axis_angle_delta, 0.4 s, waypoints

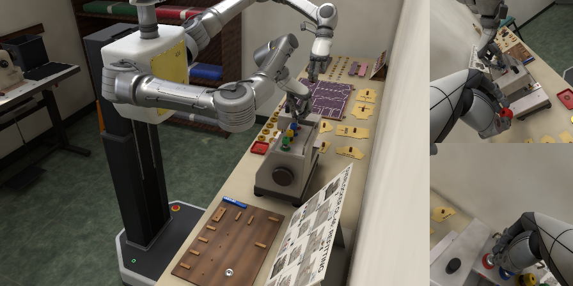R 563 99 277, 0 0 -100, 100 1 0, 2, tips 17 43 135, 26 60 136, 7 62 135, -11 47 60. L 566 321 328, 0 0 -100, -13 99 0, 14, tips 16 -34 133, 26 -64 135, 7 -64 135, -11 -46 60. Base. Camera 804 -996 894, -38 74 -55, 90 44 -4

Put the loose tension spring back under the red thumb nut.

right position: -0.1 0.0 -0.7; gripper: 0.0; thumb: 0.1 1.4 -0.5; index: -0.2 -0.9 -0.3; middle: 0.0 -0.6 -0.3; ring: 0.0 -0.1 0.0
left position: 0.0 0.0 0.0; gripper: 0.0; thumb: -0.6 -1.1 -0.3; index: -0.2 0.4 -0.2; middle: -0.1 0.5 -0.3; ring: 0.0 0.0 0.0
base: 0.0 0.0 0.0
